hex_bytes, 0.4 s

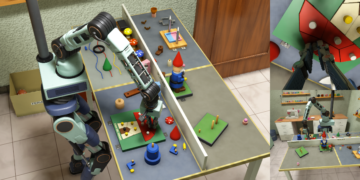R 64 1396 1210, 5 98 18, -95 0 30, 13. Base. Camera 1441, -1 69 72, 100 2 0

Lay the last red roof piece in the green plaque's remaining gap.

801809802800800800CC9800800800
